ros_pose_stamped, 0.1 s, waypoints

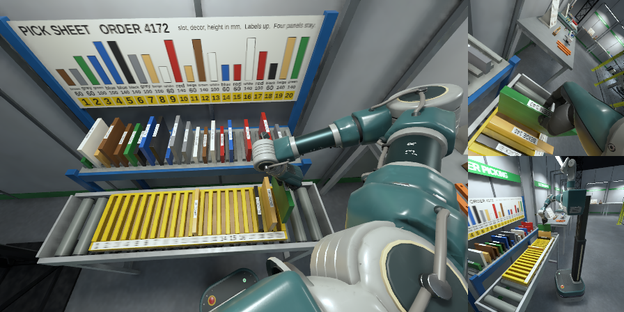R 316 -344 1010, 0 0 -100, -39 -92 0, 4, tips 15 33 123, 16 59 125, 6 45 63, -10 42 56, -22 42 51. Base. Head -26 52. Camera 120 -39 1579, 55 -27 -79, -44 -90 0
pose: {position: {x: 0.3161, y: -0.3443, z: 1.0104}, orientation: {x: -0.980, y: 0.201, z: 0.000, w: 0.000}}
gripper: {position: 0.0041}
thumb: {thumb_x: 0.0153, thumb_y: 0.0327, thumb_z: 0.1234}
index: {index_x: 0.0159, index_y: 0.0587, index_z: 0.1249}
middle: {middle_x: 0.0063, middle_y: 0.0448, middle_z: 0.0628}
ring: {ring_x: -0.0100, ring_y: 0.0425, ring_z: 0.0561}
little: {little_x: -0.0219, little_y: 0.0416, little_z: 0.0510}
base: {forward: 0.0000, left: 0.0000, turn_left: 0.000}
head: {pan: -0.455, tilt: 0.909}

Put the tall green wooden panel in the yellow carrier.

pose: {position: {x: 0.2948, y: -0.3358, z: 0.9725}, orientation: {x: -0.980, y: 0.199, z: -0.012, w: 0.000}}
gripper: {position: 0.0000}
thumb: {thumb_x: 0.0202, thumb_y: 0.0687, thumb_z: 0.1053}
index: {index_x: 0.0237, index_y: 0.0243, index_z: 0.1051}
middle: {middle_x: 0.0062, middle_y: 0.0437, middle_z: 0.0640}
ring: {ring_x: -0.0101, ring_y: 0.0427, ring_z: 0.0560}
little: {little_x: -0.0215, little_y: 0.0416, little_z: 0.0509}
base: {forward: -0.0002, left: -0.0008, turn_left: 0.001}
head: {pan: -0.452, tilt: 0.907}
